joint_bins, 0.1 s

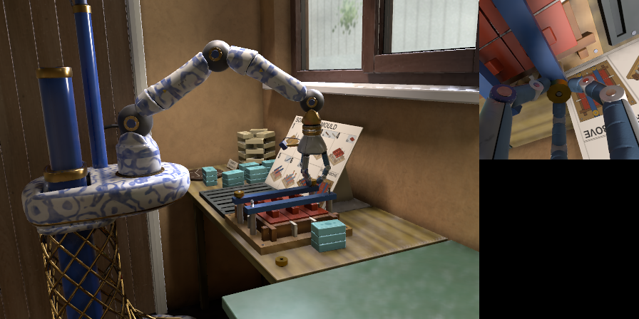R joints 21 49 -8 75 8 57 -65, 568 -247 108, 0 1 -100, 83 56 0, 26, tips 0 -21 147, 18 11 147, -18 10 146. Torso joints 541. Base. Camera -92 -1375 468, 34 92 -21, 93 -35 -4

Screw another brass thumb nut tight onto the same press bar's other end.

123 128 120 128 136 129 164 19 128 128 128 128 128 128 128 128 128 128 128 128 128
